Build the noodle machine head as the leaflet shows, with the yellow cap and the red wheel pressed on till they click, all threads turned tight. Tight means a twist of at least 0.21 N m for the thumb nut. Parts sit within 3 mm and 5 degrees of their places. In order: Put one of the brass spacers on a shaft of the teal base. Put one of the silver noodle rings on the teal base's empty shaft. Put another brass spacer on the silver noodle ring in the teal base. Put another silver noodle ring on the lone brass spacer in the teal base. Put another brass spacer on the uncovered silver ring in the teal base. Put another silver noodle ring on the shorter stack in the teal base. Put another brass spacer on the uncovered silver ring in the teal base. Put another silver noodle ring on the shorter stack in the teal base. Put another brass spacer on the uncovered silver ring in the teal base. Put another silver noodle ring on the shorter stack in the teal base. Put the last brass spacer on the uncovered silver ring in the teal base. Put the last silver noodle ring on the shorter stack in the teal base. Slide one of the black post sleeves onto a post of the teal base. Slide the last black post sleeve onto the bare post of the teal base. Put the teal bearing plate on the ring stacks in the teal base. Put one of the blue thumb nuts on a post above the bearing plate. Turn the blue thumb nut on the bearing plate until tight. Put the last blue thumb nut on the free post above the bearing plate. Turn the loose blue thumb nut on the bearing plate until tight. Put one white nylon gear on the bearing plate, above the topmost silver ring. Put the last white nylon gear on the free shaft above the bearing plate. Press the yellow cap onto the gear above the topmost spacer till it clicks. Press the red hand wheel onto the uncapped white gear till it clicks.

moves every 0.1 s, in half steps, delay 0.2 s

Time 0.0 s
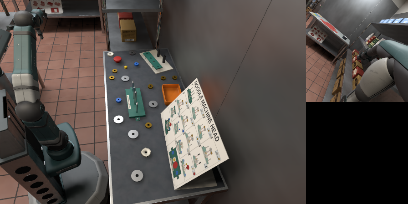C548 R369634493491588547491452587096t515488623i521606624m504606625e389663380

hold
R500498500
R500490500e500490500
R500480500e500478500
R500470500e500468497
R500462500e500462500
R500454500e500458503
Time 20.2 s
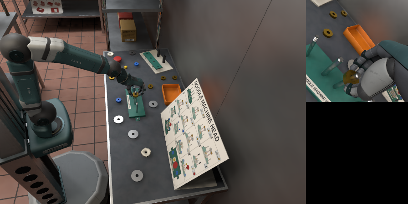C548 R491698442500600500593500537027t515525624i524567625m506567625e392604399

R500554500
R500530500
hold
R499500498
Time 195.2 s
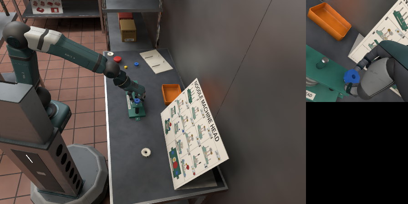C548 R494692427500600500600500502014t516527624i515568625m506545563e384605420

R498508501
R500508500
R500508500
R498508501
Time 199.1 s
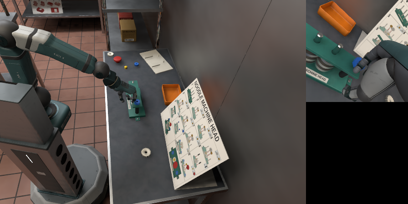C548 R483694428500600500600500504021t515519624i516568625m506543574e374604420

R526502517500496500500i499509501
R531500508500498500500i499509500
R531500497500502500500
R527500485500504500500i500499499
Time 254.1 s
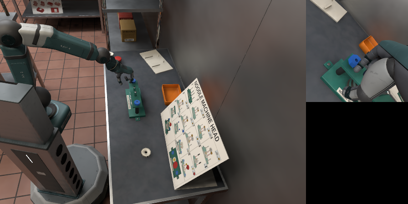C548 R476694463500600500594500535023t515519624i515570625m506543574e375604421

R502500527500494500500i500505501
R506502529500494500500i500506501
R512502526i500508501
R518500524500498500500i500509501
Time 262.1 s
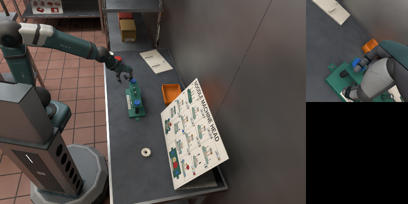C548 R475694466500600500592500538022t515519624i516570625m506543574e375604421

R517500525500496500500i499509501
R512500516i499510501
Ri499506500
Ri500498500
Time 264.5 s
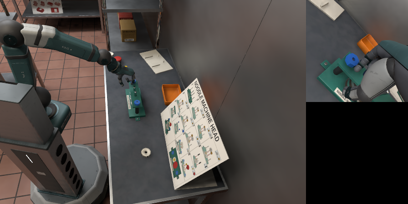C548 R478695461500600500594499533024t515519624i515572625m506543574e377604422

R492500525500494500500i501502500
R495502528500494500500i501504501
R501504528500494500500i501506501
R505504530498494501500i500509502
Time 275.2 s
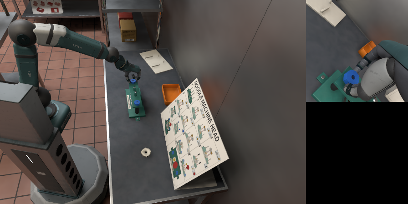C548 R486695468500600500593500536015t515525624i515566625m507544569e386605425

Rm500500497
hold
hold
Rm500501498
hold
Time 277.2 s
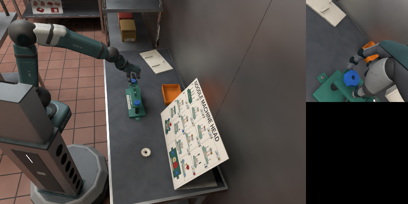C548 R486695469500600500593500536011t496528624i533563625m507545568e386605425

Rt510506500i494491498
Rt510505499i493492497m500500501
Rt511506499i492492497
Rt513506498i493492496
Rt515506498i493492496
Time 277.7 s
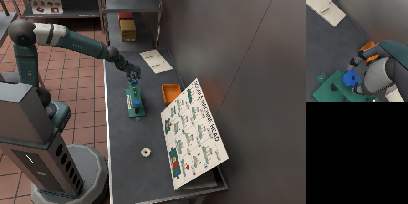C548 R486695469500600500593500536006t500532624i529561625m507545569e386605425

Rt516507499i493492497
Rt515508498i493492497
Rt514509498i495491497
Rt510497501i495502500
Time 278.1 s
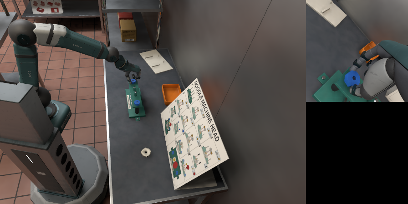C548 R486695469500600500593500537010t504529623i522564625m507545570e386605426

Rt510495501i497505500
Rt508494501i498506500
Rt500496500i502503500
Rt491500500i509500500
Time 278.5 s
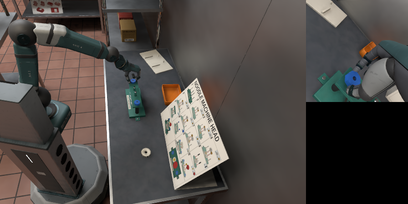C548 R486695469500600500593500537017t511524624i516568625m507545570e386605426

Rt485505500i515495500
Rt485508500i515492500
Rt491509500i508492500
Rt501510500i500491499
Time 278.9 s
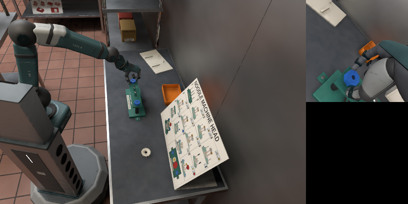C548 R486695469500600500593500536020t506522625i525569625m507545570e386605425

Rt508512499i494489497
Rt509511499i492488497
Rt510506499i494491497
Ri494491497
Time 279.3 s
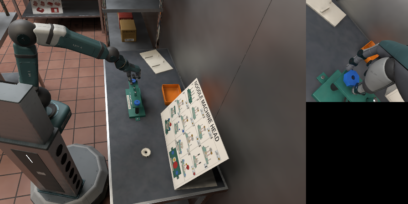C548 R486695469500600500593500536005t499533625i532560625m507545570e386605425

Rt511506499i493492496
Rt512506499i492492497
Rt514506498i492493496
Rt515506498i493492496
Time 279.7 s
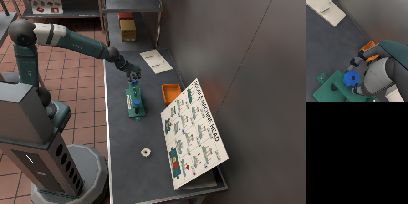C548 R486695469500600500593500536006t500532624i529561625m507545570e386605425

Rt516508498i494492497
Rt514509498i494491497
hold
Rt510506499i497493498
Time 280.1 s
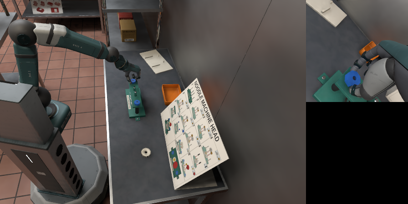C548 R486696469500600500593500537011t505528623i521564625m507545570e386605426

Rt509499500i498501499
Rt509494501i498506500
hold
Rt504496500
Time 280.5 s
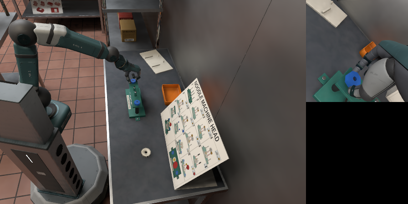C548 R486695469500600500593500537015t508526623i516566625m507545570e386605426

hold
Ri500501500
Rt500501500i500501500
Rm500500502
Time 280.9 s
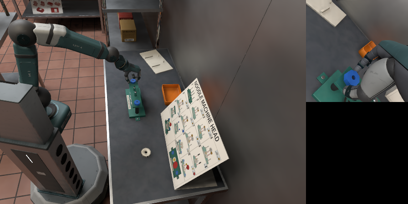C548 R486695469500600500593500536022t515520624i515571625m507545570e386605425

Ri501501501m500499504
hold
Rt500504500i500496500m500499503
hold
Ri500495500
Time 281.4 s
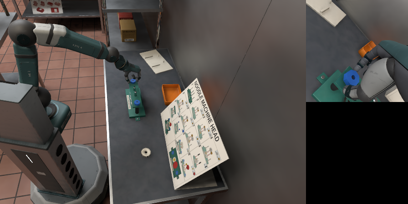C548 R486695468500600500593500536022t515521624i516572626m507544573e386605425

Rt500498500i500496500
Rt500499500i500499500
Rt500504499i500497499m500500499
Rm500500497
Rt500505500i501496499
Rm500500497
Rm500500497
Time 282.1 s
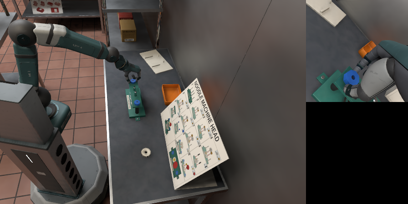C548 R486695468500600500593500536016t515524624i515568625m507543572e386605425

Ri500495499m500500497
Rt500505499m500500497
hold
Ri501494499m500501498
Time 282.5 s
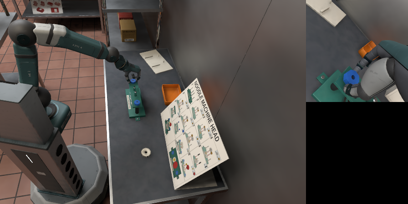C548 R486695468500600500593500536016t515524624i515567625m507543568e386605425

Rt500506499
Rm500501498
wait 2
Ri501493499
Rt501507499m500500499
hold
Ri501493498
Rm500500499
hold
Rt501508498
Ri501492498m500501499
Rt501506499i501494499m500500501
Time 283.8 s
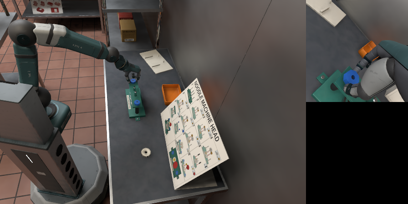C548 R486695468500600500593500536016t515525624i515567625m507545563e386605425

Rt500496500i500504500m500499503
Rt498495500i501505500
Rt493497500i507503500m500500503
Rt486502500i513498500m500500502
Rt483507500i516493500m500500502
Rt488509500i511492500m500500502
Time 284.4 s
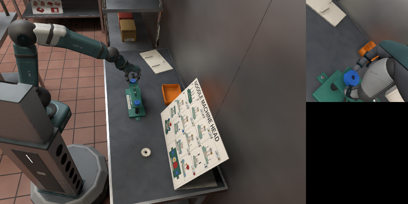C548 R486695469500600500593500536022t511521624i520571625m507544567e386605425

Rt497510500i504491499
Rt506511500i496489498
Rt510512499i493488497m500500501
Rt510507500i494491498
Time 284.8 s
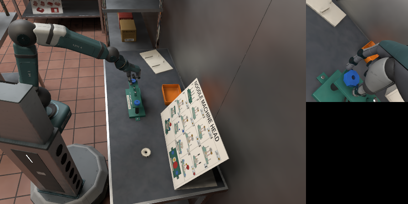C548 R486695469500600500593500536007t498531625i533561625m507544569e386605425

Rt510506500i494492498
Rt511505499i493492497
Rt512505499i492493497
Rt514506498i492493496m500500501
Rt516506498i492493496
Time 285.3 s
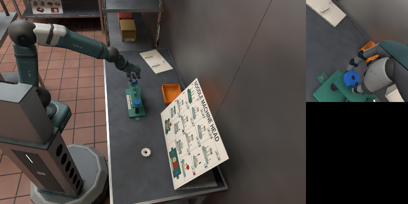C548 R486695469500600500593500536005t500532624i530561626m507544570e386605425

Rt517507499i492492497
Rt517507499i493492498
Rt514510498
Rt511496501i496502500
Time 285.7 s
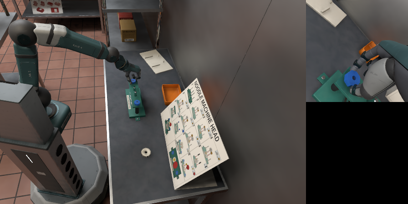C548 R486695469500600500593500537011t505528624i521564625m507544571e386605426

Rt511494501i497506500
Rt508494500i497506500
Rt499497500i503503500
Rt488500500i511499500
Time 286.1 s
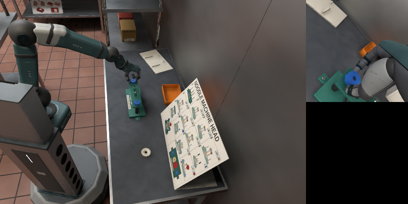C548 R486695469500600500593500537018t514523625i515568626m507544571e386605426

Rt482506500i516495500
Rt483509500i515492500
Rt492510499i507491499
Rt502511499i499490498
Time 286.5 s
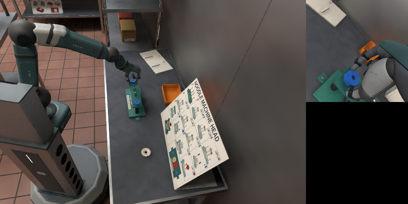C548 R486695469500600500593500536020t505522625i525569626m507544571e386605425

Rt509512499i494488497
Rt511507501i494490498
Ri494492498
Rt510505500i493492497
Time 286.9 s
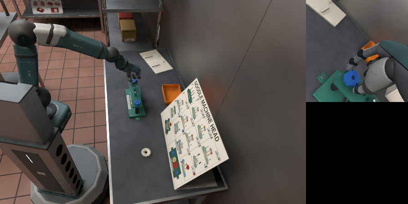C548 R486695469500600500593500536004t499533624i532560625m507544571e386605425

Rt511506499i492492497
Rt513506498i492492496
Rt515506498i492493496
Rt516506498i492492496
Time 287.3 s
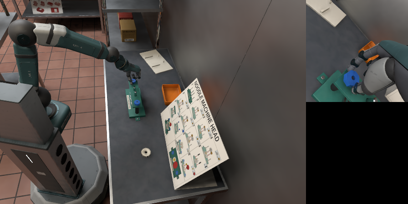C548 R486695469500600500593500536006t500532624i527562626m507544571e386605425

Rt517507498i493492497
Rt516509498
Rt511509499i497491498
Rt511505500i498495499
